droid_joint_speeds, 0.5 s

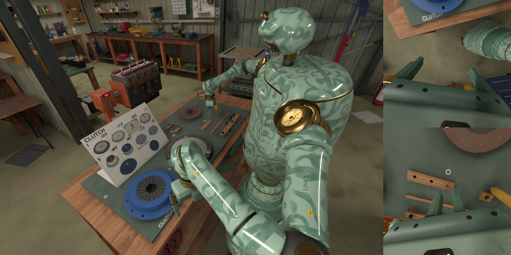R joints 29 77 -48 116 96 -91 59, 341 -398 78, 0 0 -100, 7 -100 0, 22. L joints 48 75 -44 127 124 -121 36, 344 351 207, 0 1 -100, -79 -62 0, 110. Torso joints 418. Base. Camera 266 664 750, 16 -79 -59, -99 -15 -7

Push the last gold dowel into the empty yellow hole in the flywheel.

[-0.08, -0.09, -0.04, -0.11, -0.15, 0.11, -0.09, 0.80, 0.00, 0.00, 0.00, 0.00, 0.00, 0.00, 0.00, 0.00, 0.000, 0.000, 0.000, 0.000]
